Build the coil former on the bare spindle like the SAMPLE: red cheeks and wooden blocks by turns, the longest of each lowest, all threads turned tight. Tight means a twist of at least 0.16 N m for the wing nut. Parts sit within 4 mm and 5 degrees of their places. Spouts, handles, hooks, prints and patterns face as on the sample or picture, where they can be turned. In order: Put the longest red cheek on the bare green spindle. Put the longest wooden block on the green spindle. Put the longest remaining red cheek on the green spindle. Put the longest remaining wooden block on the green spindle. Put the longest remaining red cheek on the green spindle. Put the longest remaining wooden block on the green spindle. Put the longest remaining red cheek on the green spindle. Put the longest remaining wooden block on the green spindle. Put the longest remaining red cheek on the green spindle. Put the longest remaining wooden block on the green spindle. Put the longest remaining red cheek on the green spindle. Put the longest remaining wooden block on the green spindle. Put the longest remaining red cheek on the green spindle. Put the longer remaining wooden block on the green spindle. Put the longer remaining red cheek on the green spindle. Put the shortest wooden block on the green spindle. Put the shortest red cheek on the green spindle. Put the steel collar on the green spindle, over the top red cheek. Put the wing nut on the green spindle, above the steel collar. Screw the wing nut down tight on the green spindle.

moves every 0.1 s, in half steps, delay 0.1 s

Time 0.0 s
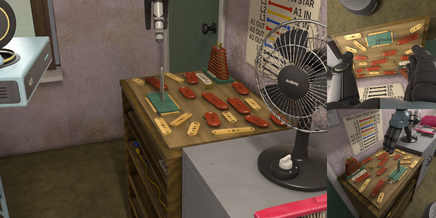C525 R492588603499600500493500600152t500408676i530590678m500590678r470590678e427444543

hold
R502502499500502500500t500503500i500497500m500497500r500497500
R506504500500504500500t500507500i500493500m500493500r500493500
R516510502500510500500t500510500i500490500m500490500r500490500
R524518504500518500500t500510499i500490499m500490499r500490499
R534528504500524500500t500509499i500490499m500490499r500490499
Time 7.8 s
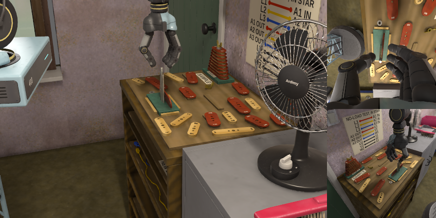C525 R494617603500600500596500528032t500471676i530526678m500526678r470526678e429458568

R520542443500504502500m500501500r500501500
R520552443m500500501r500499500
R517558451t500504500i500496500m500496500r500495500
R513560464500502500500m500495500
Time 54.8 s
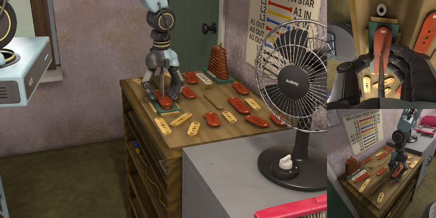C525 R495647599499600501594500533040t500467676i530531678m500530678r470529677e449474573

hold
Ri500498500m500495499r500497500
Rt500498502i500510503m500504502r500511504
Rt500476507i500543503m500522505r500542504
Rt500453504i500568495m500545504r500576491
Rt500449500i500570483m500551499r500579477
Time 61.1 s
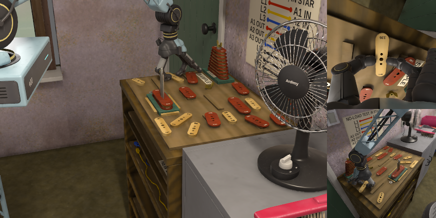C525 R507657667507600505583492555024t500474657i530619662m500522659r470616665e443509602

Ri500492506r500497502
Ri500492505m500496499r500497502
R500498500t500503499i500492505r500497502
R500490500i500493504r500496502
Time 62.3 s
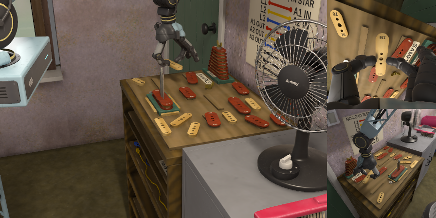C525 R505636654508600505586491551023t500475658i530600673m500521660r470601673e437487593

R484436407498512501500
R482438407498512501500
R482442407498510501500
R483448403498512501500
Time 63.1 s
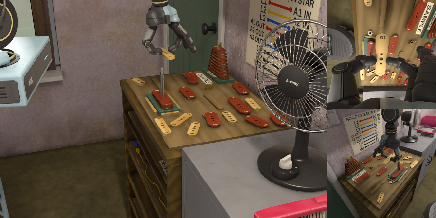C525 R498613616508600504593491536023t500475658i530600673m500521660r470600674e428458569

R486524424500510502500
R490530448498506501500
R496524474498504501500
R499512489
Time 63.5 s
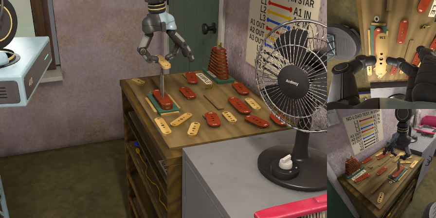C525 R495617600507600503595492530023t500475658i530600673m500521660r470600674e430455563

R499504496
hold
hold
hold
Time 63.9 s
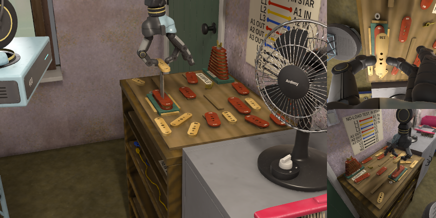C525 R495618599507600502595493529023t500475658i530600673m500521660r470600674e430455563

R500502500499500504500
R502504500498498508500
R502508500
R500510500
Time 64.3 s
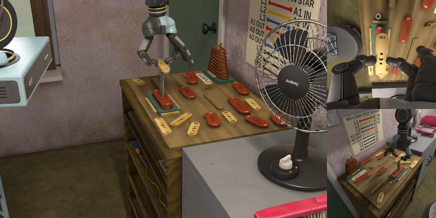C525 R495618599505600502595495529023t500475658i530600673m500521660r470600674e431456563

R498510500
R500512500
R500512498
R500512500
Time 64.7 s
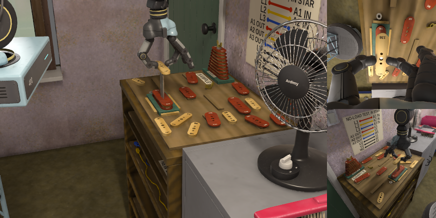C525 R495621599504600501595496530023t500475658i530600673m500521660r470600674e433457564

R500510500
R500512500
R500512500
R500512500
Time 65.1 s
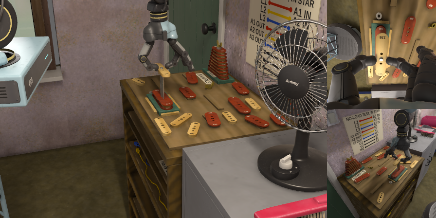C525 R495623599504600501595496530023t500475658i530600673m500521660r470600674e434459565

R500508500
R500504498
hold
hold
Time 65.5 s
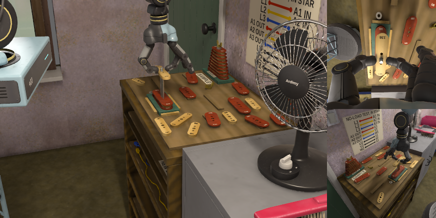C525 R495625599504600501595496530023t500475658i530600673m500521660r470600674e435460566

hold
R500508500
R500520500
R500542500
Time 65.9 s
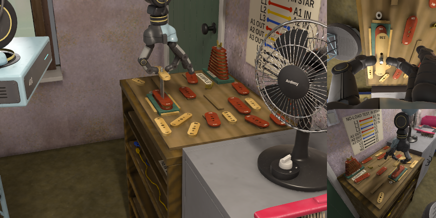C525 R495627599504600501595496530023t500475658i530600673m500521660r470600674e436461567

R500558500
R500568500e532544531
R500568500e532544529
R498560500500500500500
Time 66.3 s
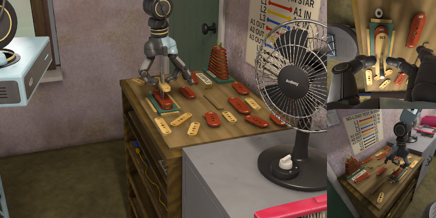C525 R495640599503600501595497530023t500475658i530600673m500521660r470600674e442469572

R500546498
R500530500
R500518500m500496499
R500508500t500501500m500499500
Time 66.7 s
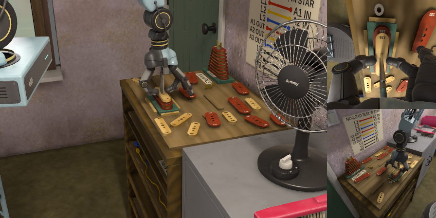C525 R495647599503600501595497530023t500475658i530600673m500521660r470600674e446474575

R500502498t500499500m500501500
hold
Rt500498500m500502500
Rt500496500i500510494m500504500r500510494
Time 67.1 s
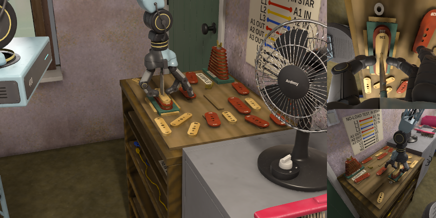C525 R495647599503600501595496530024t500475658i530600673m500522660r470600674e447474575

Rt500495500i500514492m500506500r500517490
Ri500515491r500519488
Ri500512492r500513490
Ri500511492r500508493
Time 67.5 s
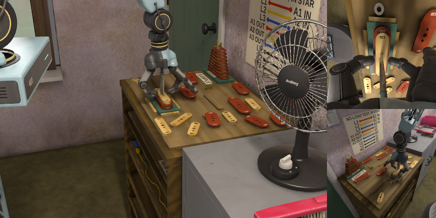C525 R495647599503600501595496530035t500470658i530616664m500528660r470619662e447474575

Rr500505495
Ri500505496r500504497
hold
hold
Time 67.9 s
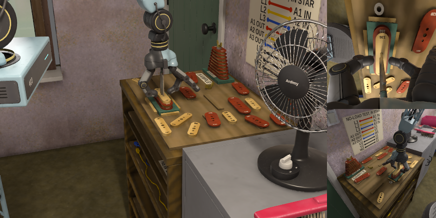C525 R495647599503600501595496530036t500469658i530624658m500528660r470625657e447474575

R500488500t500497500m500503500
R500474500
R500446500
R499424498t500499500
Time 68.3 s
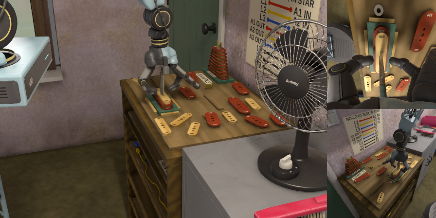C525 R495644599503600501595496530040t500467658i530624658m500530660r470625657e445472574

R500402500
R504394499
R519402497
R534418494
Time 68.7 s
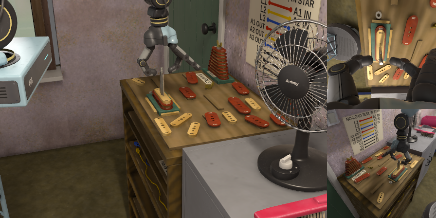C525 R495624599504600502595496530041t500467658i530624658m500531660r470624657e436461567

R553446493500502500500
R569470488
R588498485
R599518482500502498500
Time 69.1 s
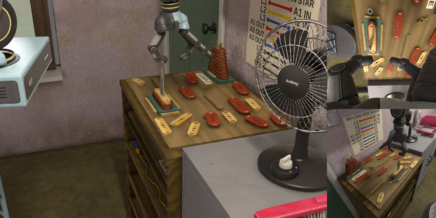C525 R510614597504600502596496529041t500467658i530624658m500531660r470624657e438458561

R603538483e566550515
R599548484501502496500
R597556485
R595560485501502496500
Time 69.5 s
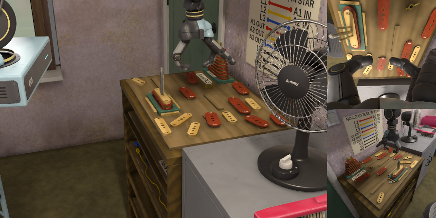C525 R527622594505600501596495528041t500467658i530624658m500531660r470624657e448466564

R593564482
R591566484501502496500
R588568485
R586568486503502497500
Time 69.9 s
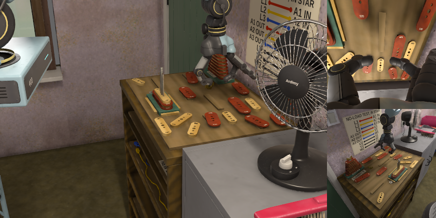C525 R549637590506600501596494527041t500467658i530624658m500531660r470624657e467485565

R580564487
R571554487501502496500
R551540492
R530524495
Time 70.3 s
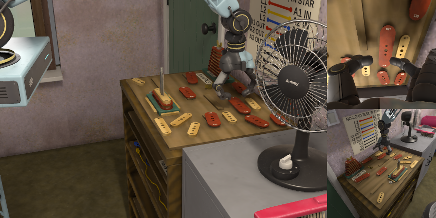C525 R563648588506600502596493526041t500467658i530624658m500531660r470624657e478499564

R513510497
R504502499
hold
hold
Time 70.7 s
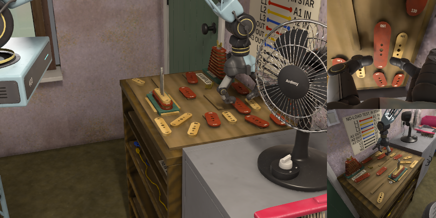C525 R565650588507600502596493525041t500467658i530624658m500531660r470624657e479500563

hold
R500496500
R500494500
R500494500
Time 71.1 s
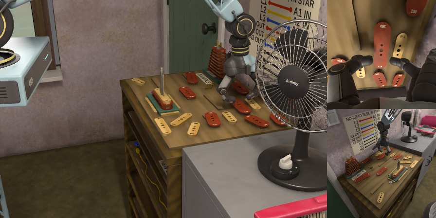C525 R565650588507600502596492525041t500467658i530624658m500531660r470624657e479500563

hold
R500496500
hold
hold
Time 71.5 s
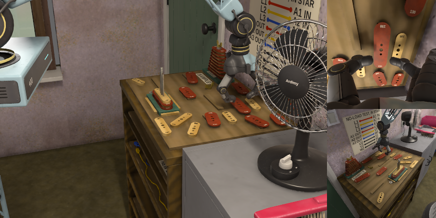C525 R565649588507600502596492525041t500467658i530624658m500531660r470624657e479500563

hold
hold
Rt500493508i500496504m500507507r500496504
Rt500476518i500487510m500525516r500486510
Rt500454519i500474517m500546518r500474517
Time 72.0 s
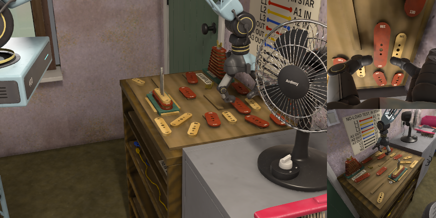C525 R565649588507600502596492525049t500463662i530622659m500535665r470622659e479499563

Rt500452511i500476515m500549510r500475515
Rt500467503i500479511r500480511
Rt500481497
Rt500491497m500505499
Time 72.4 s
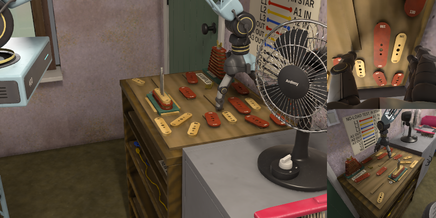C525 R565649588507600502596492525151t500414678i530595677m500588679r470595677e479499563

Rr500497501
R499498498500502500500t500497499m500501500
R500496500500506500500t500499500i500499500m500499500
R500492502500512500500
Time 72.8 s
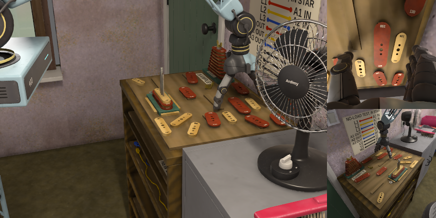C525 R565648587507600502597492525152t500407675i530591678m500591678r470590678e479499563

R501492502500522502500
R501492502500530502500
R501494504501536502500
R500494506501538502500
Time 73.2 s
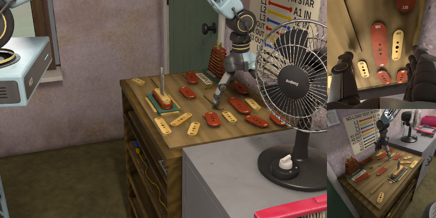C525 R565647588506600501600494504152t500408676i530590678m500590678r470590678e477500567

R501496504500538502500
R501498504500538502500e486516532
R500498506500538502500
R501498504500538502500
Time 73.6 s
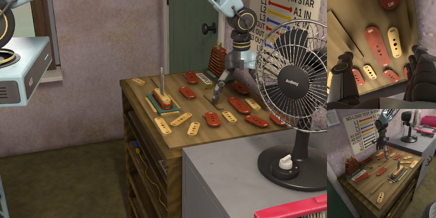C525 R565646589505600499597495477152t500408676i530590678m500590678r470590678e474503572

R501498504500538502500
R501500504502538500500
R500500506502538500500
R501500504501538502500
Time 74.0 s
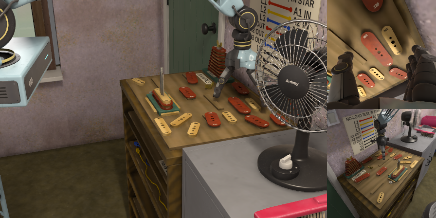C525 R566646591503600498587496451152t500408676i530590678m500590678r470590678e473505575

R501500504500538502500
R501502504500538502500
R501502504502538500500
R501502504502538500500
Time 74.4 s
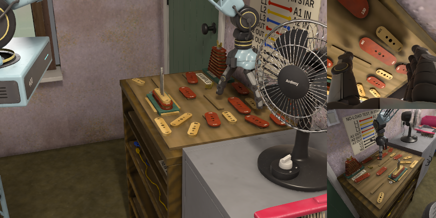C525 R566646591502600497573497432152t500408676i530590678m500590678r470590678e472508577

R501502502501538502500
R500502506501538502500
R503502505502538500500
R501502504502536500500t500502500i500498500m500498500r500499500
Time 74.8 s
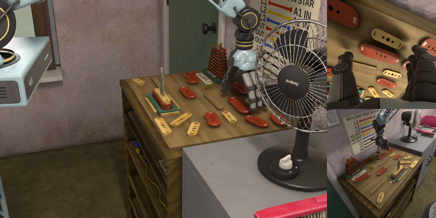C525 R566647593500600498551499414152t500408676i530590678m500590678r470590678e472510579

R500502502502528500500t500505500i500495500m500495500r500495500
R500502502500518500500m500495500
R500502500500508500500t500504500i500496500m500495500r500496500
Ri500499500m500500499r500499500
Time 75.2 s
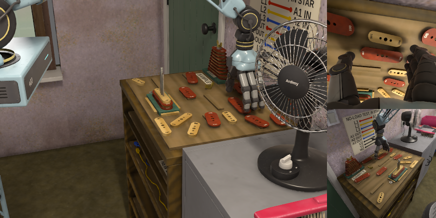C525 R566647593500600499535499406149t500413676i530585678m500584678r470585679e472512581

Rt500507502i500497501m500497501r500497501
R500498500500500500500t500499500i500499500m500499500r500500499
R500498500t500501500r500499500
R500500500t500510502i500495501m500494501r500495501
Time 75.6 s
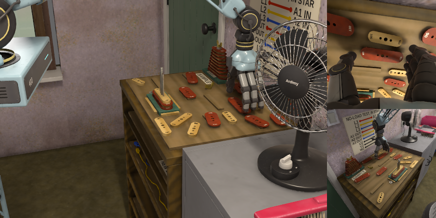C525 R566647593499600499535499406143t500415677i530583679m500582678r470583678e472512581

R500508498t500500499i500500499m500501500r500499500
R500516498t500503500i500498500m500498500r500498500
R500524500t500495498i500502499m500503499r500501499
R500528500r500501499
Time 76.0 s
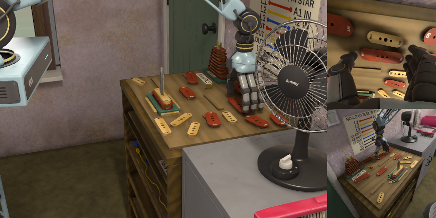C525 R566650593499600499535499406138t500418677i530581679m500580679r470581679e472514581

R500522500t500497499
R500514500
R500506500
hold
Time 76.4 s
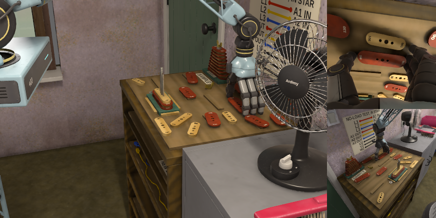C525 R566653593499600499535499406143t500416676i530582678m500582678r470582678e473516581

hold
Rt500503500i500498500m500498500r500498500
Rt500506500i500495500m500495500r500495500
Rm500495500r500495500
Ri500495500m500495500r500494500
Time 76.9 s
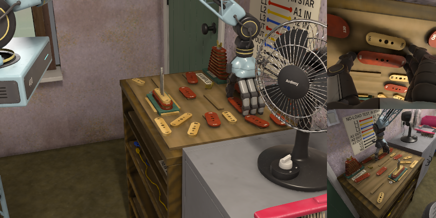C525 R566653593499600499535500406140t500417676i530580678m500580678r470580678e473516581

Rt500499500i500495500m500499500r500499500
Rt500501501i500499500m500499500r500499500
Rt500504502i500499501m500498501r500498501
Rt500507502m500497501r500497501
Rt500507502i500498501m500496501r500496501
hold
Ri500497500
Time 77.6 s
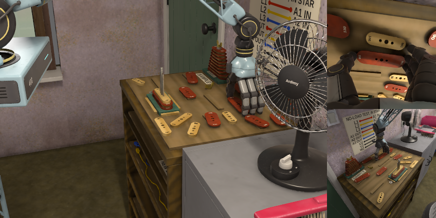C525 R566653593500600499535499406136t500418676i530576678m500577678r470577678e473516581

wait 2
R498492500
R496478499
R487452501e478466507
R475432502
R453420505
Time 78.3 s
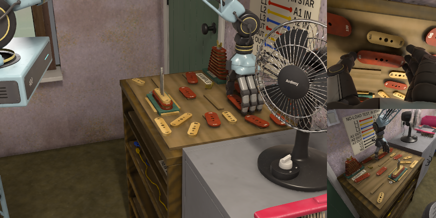C525 R565649593499600499535499406135t500419676i530575678m500577678r470577678e472512581

R435420506500498500500
R419424509
R413428509
R412434507500498502500
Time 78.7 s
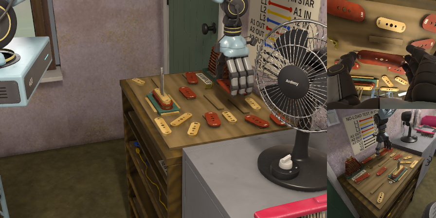C525 R551631595500600500536500407135t500419676i530574678m500577678r470577678e456491582

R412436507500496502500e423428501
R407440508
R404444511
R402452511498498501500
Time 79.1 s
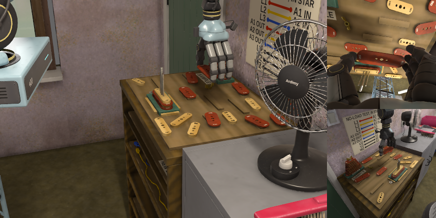C525 R535620596500600500537500407135t500419676i530574678m500577678r470577678e444479582

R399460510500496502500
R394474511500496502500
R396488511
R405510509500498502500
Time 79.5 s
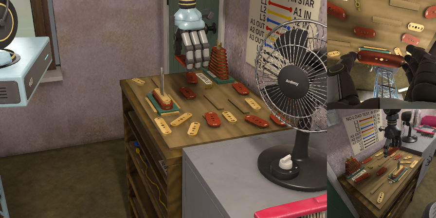C525 R515612598501600500539500408135t500419676i530574678m500577678r470577678e428466579

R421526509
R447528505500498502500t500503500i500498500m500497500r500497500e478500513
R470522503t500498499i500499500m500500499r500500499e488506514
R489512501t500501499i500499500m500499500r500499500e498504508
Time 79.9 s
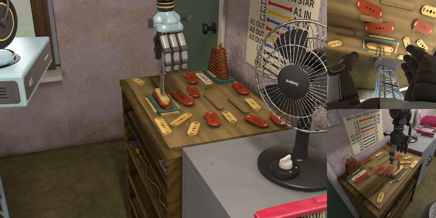C525 R498615600500600500540500408126t500424677i530574678m500573679r470573678e419463580

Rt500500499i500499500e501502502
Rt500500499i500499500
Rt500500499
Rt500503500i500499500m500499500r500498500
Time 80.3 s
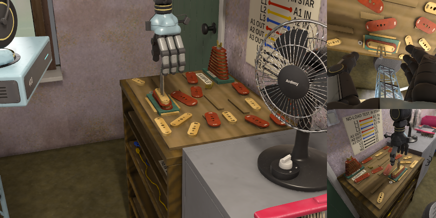C525 R497617600500600500540500408126t500424676i530573678m500573678r470573678e419463580

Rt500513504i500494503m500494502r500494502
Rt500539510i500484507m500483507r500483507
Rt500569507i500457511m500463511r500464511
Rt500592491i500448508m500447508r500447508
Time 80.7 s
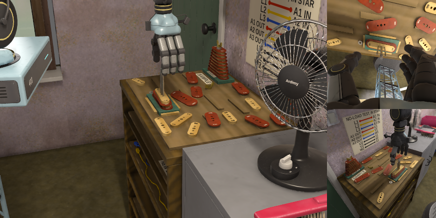C525 R497617600500600500540500408097t500444683i530564683m500563683r470563683e419463580

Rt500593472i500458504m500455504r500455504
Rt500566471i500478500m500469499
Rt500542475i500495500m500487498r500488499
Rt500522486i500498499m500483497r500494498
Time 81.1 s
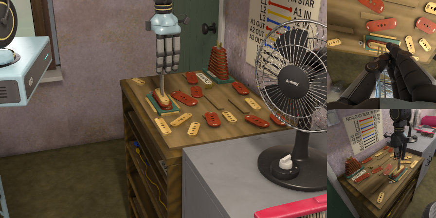C525 R497617600500600500540500408000t500519676i530518690m500535692r470516690e419463580

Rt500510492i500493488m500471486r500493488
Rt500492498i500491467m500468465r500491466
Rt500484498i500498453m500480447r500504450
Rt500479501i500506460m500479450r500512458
